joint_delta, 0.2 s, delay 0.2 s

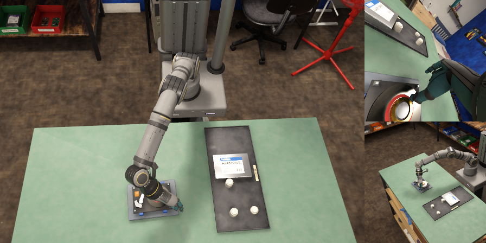R joints 15 52 -11 61 54 70 -101, 601 -79 57, 4 6 -100, 51 86 7, 45, tips 15 2 105, 12 82 105, 5 37 62. Torso joints 520. Base. Camera 899 -91 1190, -50 5 -87, 5 100 3

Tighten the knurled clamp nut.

R546569509377464627437507t498492499i500500500m500500500 B500500500
